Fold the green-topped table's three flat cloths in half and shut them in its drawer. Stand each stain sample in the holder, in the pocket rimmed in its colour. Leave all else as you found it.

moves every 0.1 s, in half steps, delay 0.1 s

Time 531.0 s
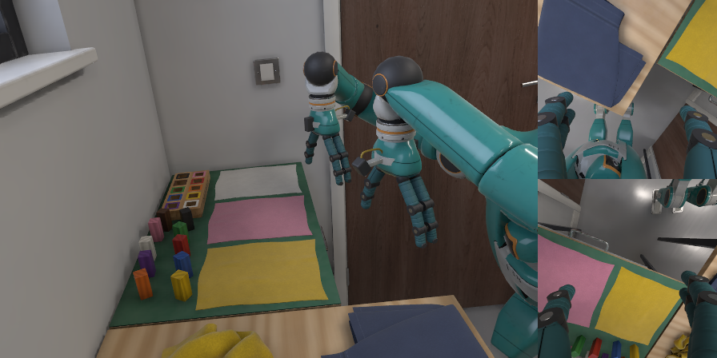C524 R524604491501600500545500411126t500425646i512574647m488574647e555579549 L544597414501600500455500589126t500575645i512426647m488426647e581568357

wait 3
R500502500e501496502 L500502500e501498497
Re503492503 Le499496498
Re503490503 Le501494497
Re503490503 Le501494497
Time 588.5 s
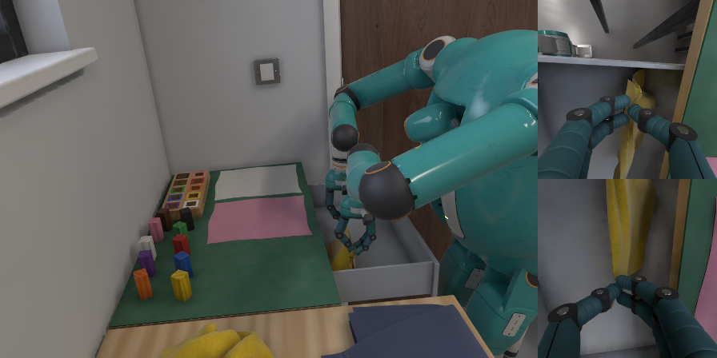C524 R536655520491600500401491496000t500483643i512495644m488493643e555590594 L540655480491600499400491495000t500509643i512495646m488495644e540580408

R531528502 L529528501499500498500
R530528500501500497500 L530528500
R529530501 L530530500
R529530503 L530528500
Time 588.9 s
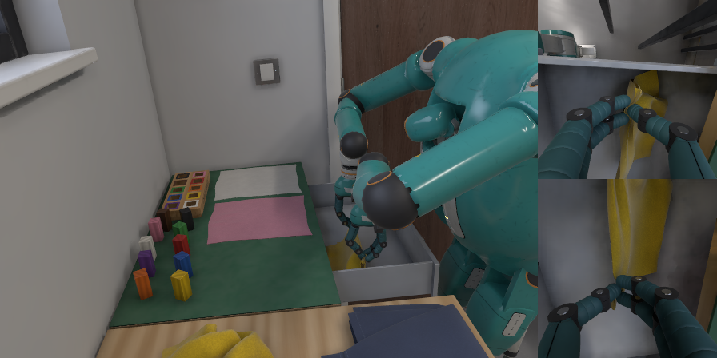C524 R543661521492600500400492496000t500483643i512495644m488493643e558594594 L547661480492600499400492496000t500509643i512495646m488495644e541585409

R531528502 L530528500501500497500
R530528500499498498500 L529528501
R530530500 L529530501
R529530503499500498500 L530530500
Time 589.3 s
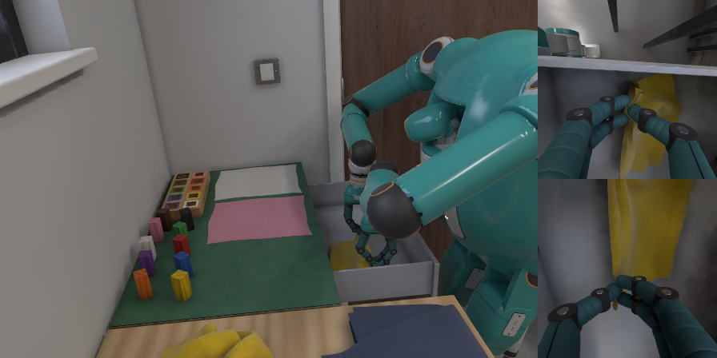C524 R549667521493600500400493495000t500483643i512495644m488493643e561598595 L553667481494600499400493495000t500509643i512495646m488495644e543590410

R529528503 L530528500499500498500
R529528503e511512500 L530526500e508516508
R531526502502500499500 L530526500
R527522502 L527522502
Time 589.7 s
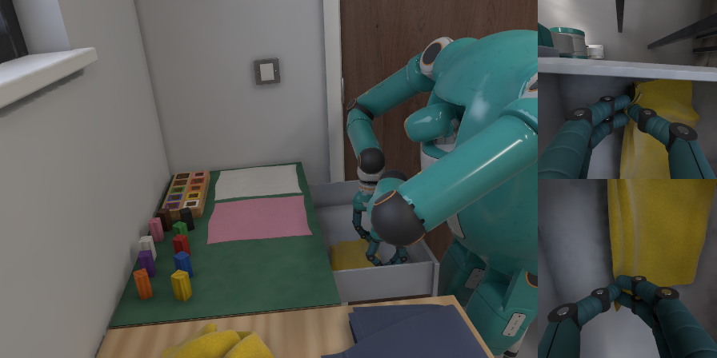C524 R556673521494600499400494496000t500483643i512495644m488493643e565602595 L560673481494600499400494495000t500509643i512495646m488495644e545595411

R522516501 L522518501
R515510500 L515512500
R511508500 L511508500
R504504500
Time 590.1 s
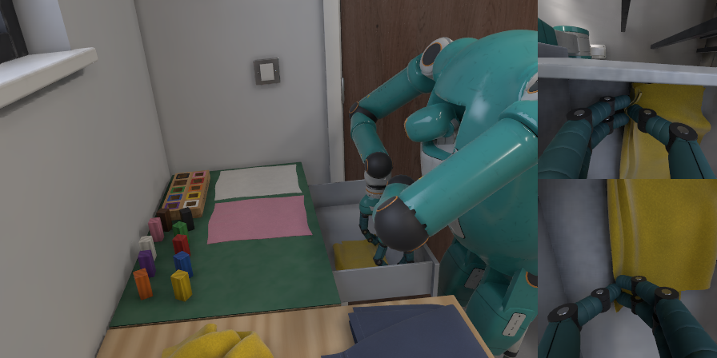C524 R560677521494600500400494496000t500483643i512495644m488493643e567604595 L564677481494600499400494495000t500509643i512495646m488495644e547599412

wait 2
R501502502t500509497i500496497m500497498 L502502499t500490495i500510495m500505498
R503504501t500502499i500509501m500511502 Lt500501499i500498499m500495501
R503504501t500493502i500524503m500523503 L502504499t500513501i500484500m500484502
R503504501t500489502i500527503m500528503 L502504499t500517502i500480501m500481502
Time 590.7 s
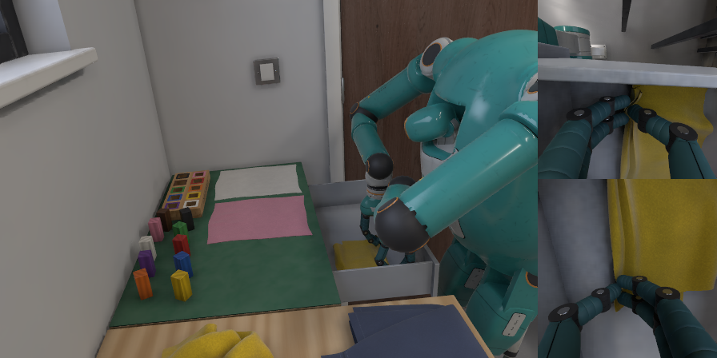C524 R560677521494600500400494495000t500484643i512496644m488494644e568605595 L565677481494600499400494495000t500509643i512495646m488495644e548599413

R502504499i500522502m500523502 L503504501t500515502i500482501m500484501
R502504499t500495501 L503504501i500491501m500492501
R502502499
Rm500502500 Li500499500
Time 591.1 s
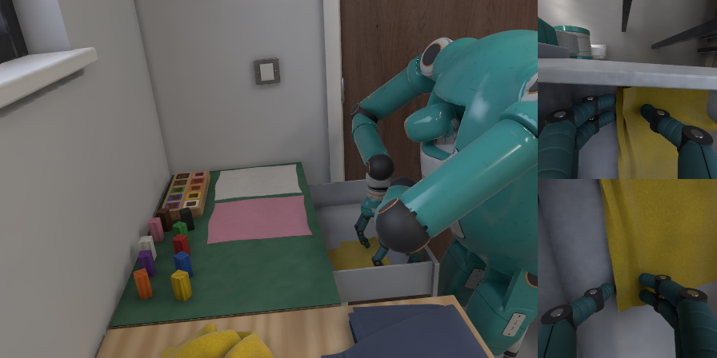C524 R561678522494600500400494495030t500475645i512522647m488522647e568605595 L565678481494600499400494495031t500525645i512477646m488477646e548600413

hold
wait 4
R500496500 L500494500
R502490499499500498500 L500490500501500497500
R502482499 L498484501
